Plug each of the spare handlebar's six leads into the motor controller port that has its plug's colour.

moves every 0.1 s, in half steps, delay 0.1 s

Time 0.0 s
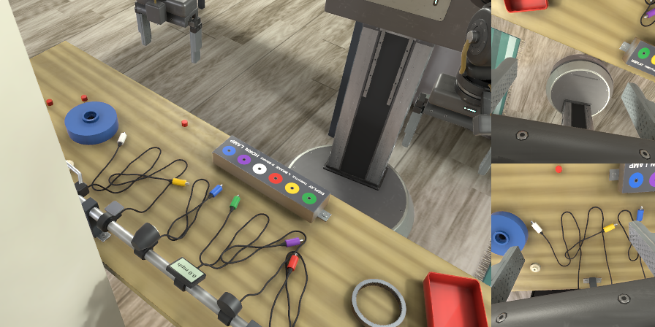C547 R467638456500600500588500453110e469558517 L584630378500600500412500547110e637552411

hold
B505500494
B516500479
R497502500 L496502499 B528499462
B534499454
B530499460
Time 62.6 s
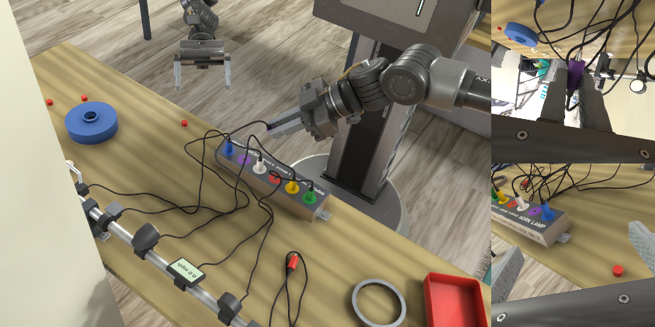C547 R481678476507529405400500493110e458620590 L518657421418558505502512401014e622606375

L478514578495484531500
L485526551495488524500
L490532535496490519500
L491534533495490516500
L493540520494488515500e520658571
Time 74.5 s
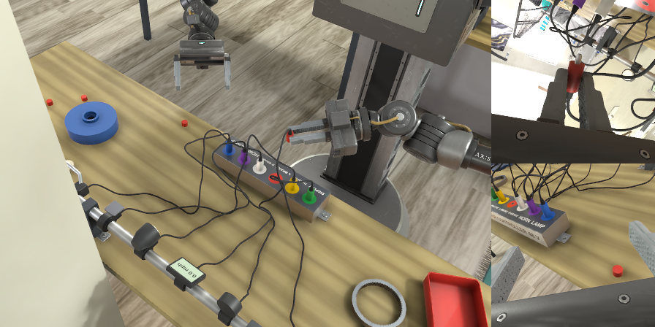C547 R481678476507529405400500493110e458620590 L529670426402521494512530405013e649661390

L483566475466472505500e482586589
L478550469468474504500
L475530469472476502500
L477514473477482501500
L486504485486490499500
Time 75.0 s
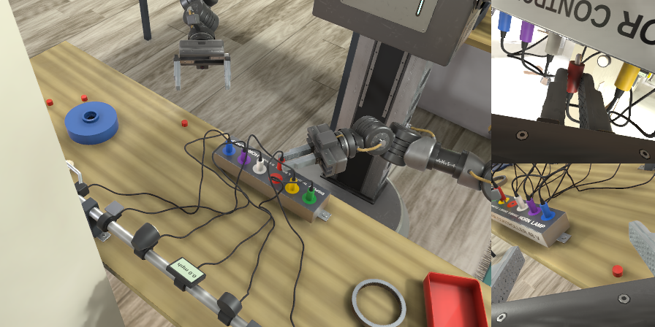C547 R481678476507529405400500493110e458620589 L525684420406512468533506406013e645682411

L495500494
hold
hold
hold
L500504500
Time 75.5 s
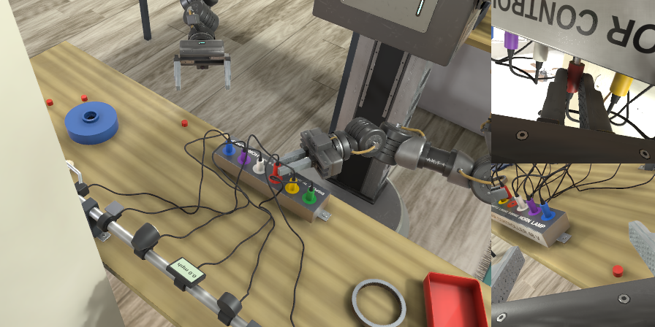C547 R481678476507529405400500493110e458620589 L524685418408510463537500407013e642683413

L500510500
L500512500
L500512500
L500514500
L502518501
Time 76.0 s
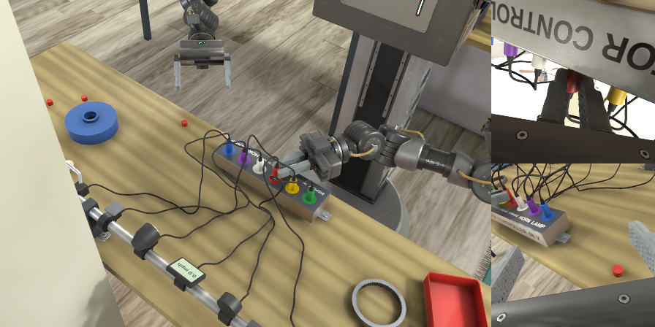C547 R481678476507529405400500493110e458620589 L524687418408510463537500407013e643684414

L502524501501500496500
L500528500503498492500
L500524500
hold
hold
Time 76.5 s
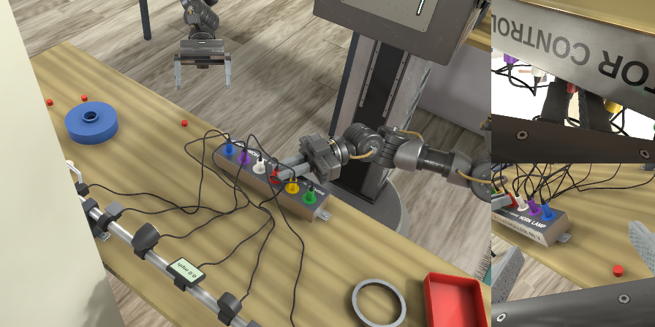C547 R481678477507529404400500493110e458620589 L524689418408510462538500407013e643684415

hold
L500510500502500497511
L500504500501500498500
L500502500
L502498501501502498500
L514488505501506496500
L529482511502510491500
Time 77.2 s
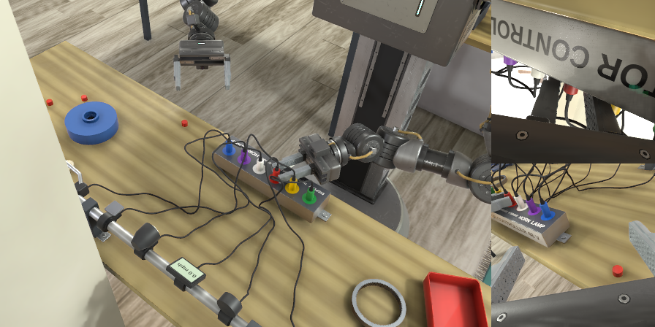C547 R481678476507529405400500493110e458620589 L524690418408510463538500407024e643685415

L548474515504514488500
L563464516505516486540e556456447
L573458512503518485540
L574456507503518485540
L577454500505518484540
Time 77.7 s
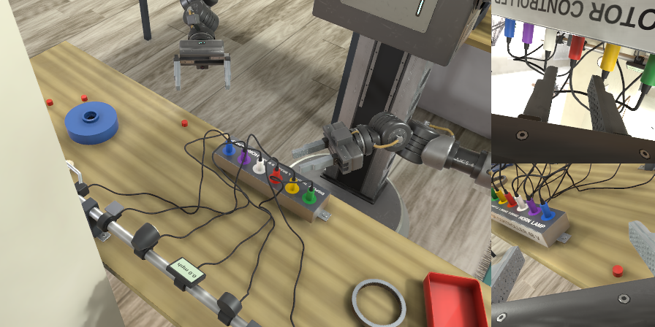C547 R481678476507529404400500493110e458620589 L536682422406521474526499403041e655676404

L577454497505518484540
L565464496503516485540
L547474497503514490500
L526486499502508494500
hold
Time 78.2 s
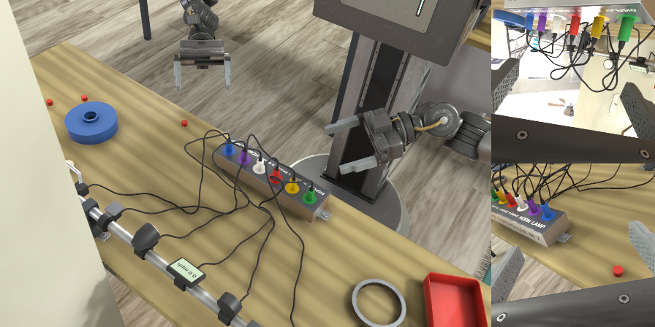C547 R481678476507529404400500493110e458620589 L554672421406533488512499401110e671653389

hold
hold
hold
hold
hold
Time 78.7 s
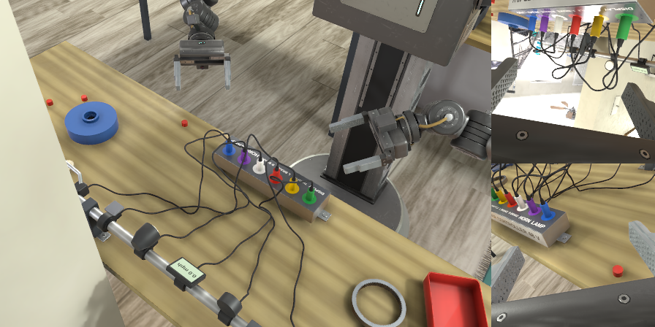C547 R481678476507529405400500493110e458620589 L555672421407534490511500401110e672650388

hold
hold
hold
hold
hold
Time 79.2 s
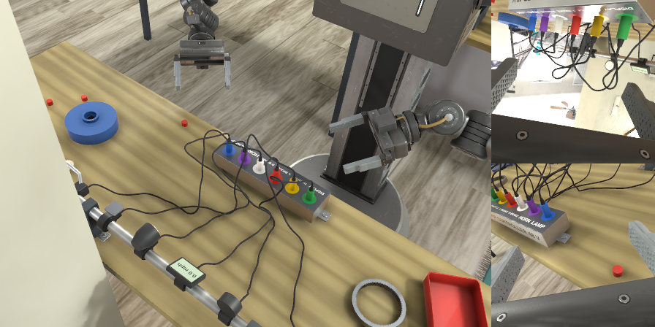C547 R481678476507529405400500493110e458620589 L555672421407534490511500401110e672650388

done
